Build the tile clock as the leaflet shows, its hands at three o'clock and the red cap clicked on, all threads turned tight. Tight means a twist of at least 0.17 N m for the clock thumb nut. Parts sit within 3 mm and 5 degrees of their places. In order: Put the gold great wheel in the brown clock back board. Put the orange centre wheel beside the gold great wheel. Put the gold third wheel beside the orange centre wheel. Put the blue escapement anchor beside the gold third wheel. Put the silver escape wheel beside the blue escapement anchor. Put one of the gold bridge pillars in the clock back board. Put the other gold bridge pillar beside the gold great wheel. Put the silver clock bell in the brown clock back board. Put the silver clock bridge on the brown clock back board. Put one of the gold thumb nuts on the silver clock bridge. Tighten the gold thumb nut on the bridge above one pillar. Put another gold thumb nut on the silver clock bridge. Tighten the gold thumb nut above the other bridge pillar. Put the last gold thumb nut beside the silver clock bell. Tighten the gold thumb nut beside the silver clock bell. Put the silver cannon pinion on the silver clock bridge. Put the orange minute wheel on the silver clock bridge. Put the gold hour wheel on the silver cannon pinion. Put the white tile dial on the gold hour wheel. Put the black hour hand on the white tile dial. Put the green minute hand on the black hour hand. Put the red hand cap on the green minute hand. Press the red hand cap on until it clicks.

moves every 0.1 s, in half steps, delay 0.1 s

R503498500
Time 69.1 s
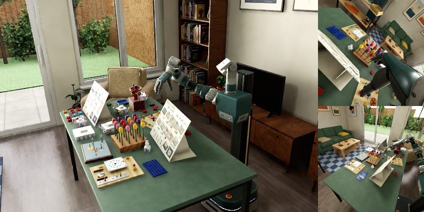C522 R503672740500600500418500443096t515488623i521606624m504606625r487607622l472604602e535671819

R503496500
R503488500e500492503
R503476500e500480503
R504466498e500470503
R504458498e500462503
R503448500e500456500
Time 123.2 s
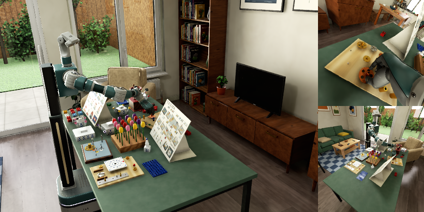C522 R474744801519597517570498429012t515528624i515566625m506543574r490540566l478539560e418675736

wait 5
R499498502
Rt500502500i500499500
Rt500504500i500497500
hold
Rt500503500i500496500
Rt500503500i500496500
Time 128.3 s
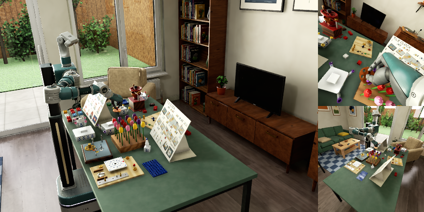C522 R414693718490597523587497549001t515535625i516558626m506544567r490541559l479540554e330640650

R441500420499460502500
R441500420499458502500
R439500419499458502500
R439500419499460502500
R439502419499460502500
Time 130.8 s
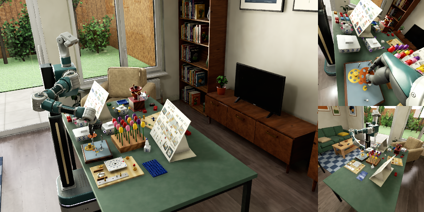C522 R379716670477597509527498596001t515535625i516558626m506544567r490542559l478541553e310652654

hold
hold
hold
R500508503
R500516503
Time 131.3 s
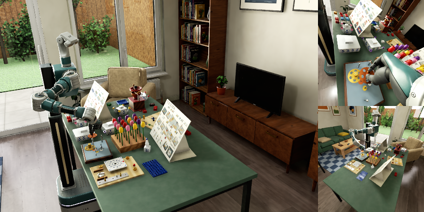C522 R380716670477597509527498596001t515535625i516558626m506544567r490542559l478541553e310652654

R500518503
R500516503
hold
hold
hold
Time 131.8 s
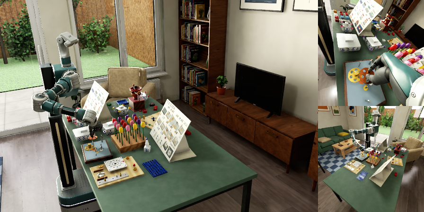C522 R379720670477597509527498596001t516535625i516558626m506544567r490542559l478541553e311653654

R500508503
R500520503
R500538503e510522500
R500552503e516526499
R500560503
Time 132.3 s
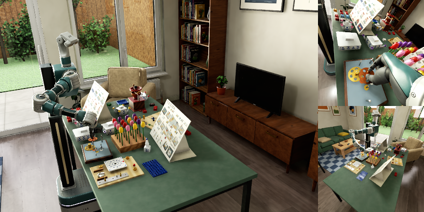C522 R380724670477597509527498596001t516535625i516557626m506544567r490542559l478541553e312654654

R500562503
R500558503
R500548503
R500534503
R500520503500500500500
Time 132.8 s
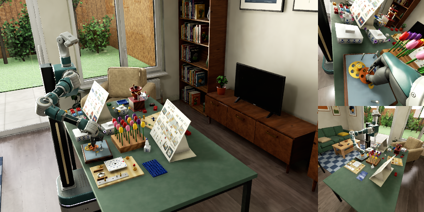C522 R380739670476597509527497596001t515534625i516557626m506544567r490542559l478541553e316660653

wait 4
R500498503t501505498i500497499
Rt500502500i500499500
Rt500499500i500501500
Rt500499500i500501500
Rt500498500i500502500
Rt500498500i500503500
Rt500495500i499506500m500500501r500500501l500500501
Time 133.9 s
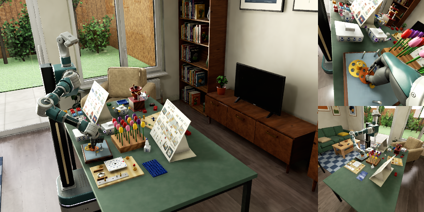C522 R380742670476597509527497596004t516532625i516558626m506544567r490542559l478541553e316660653

Rt500497499m500499503r500500502l500498503
Rm500500505l500499504
Rm500500505r500500502l500500503
Rt500501500m500501503r500500502l500500502
Rm500500502
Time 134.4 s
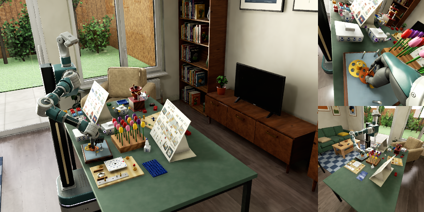C522 R380742670476597509527497596010t515529624i515564626m506543571r490542561l478540557e316660653

Rm500500502r499500502l501500501
Rl501500501
Rr500500502
R499498502l500499501
R499488502r500499501
R500474503r500499501
R500448503
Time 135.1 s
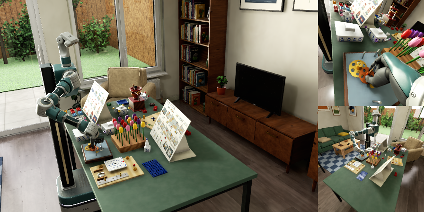C522 R380741670477597509527497596009t516530625i515564626m506543574r490541565l478539559e316660653

R499426504r500499501
R499404504e479474502
R504392505e482472502
R510386510500504500500e490472500
R520390521502506501500t500498500i500502500e498478499
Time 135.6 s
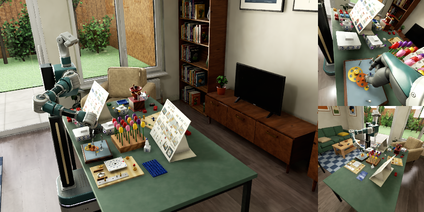C522 R380721670477597509527498596009t516530625i515564626m506543574r490540566l478539560e311654654

R538400536502512501500
R555414550502518501500
R569438565502524501500
R578458574500526500500
R583480577500528500500
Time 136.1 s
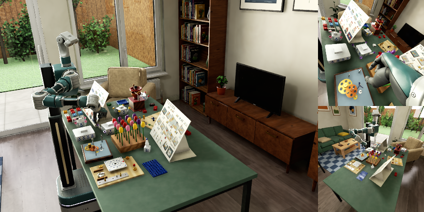C522 R390697680478597512539497592012t515528625i515566626m506544574r490540566l478539560e314648653

R584492578500530500500
R585500581500530500500
R585500581501530498500e572496491
R585500581501530498500e577498495
R584500578501530498500e582496498
